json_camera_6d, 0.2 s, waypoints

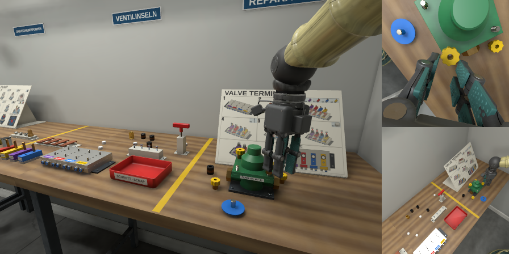R 214 92 459, -1 96 27, 90 -11 42, 30. Base. Camera 321, -1 -96 -26
{"arm": {"position": [0.214, 0.092, 0.459], "rotation": [-0.435, -0.242, 0.867, 0.900, -0.111, 0.421], "gripper": 0.030}, "base": [0.000, 0.000, 0.000]}

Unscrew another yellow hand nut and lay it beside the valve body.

{"arm": {"position": [0.204, 0.090, 0.467], "rotation": [-0.435, -0.238, 0.869, 0.901, -0.113, 0.420], "gripper": 0.030}, "base": [0.000, 0.000, 0.000]}
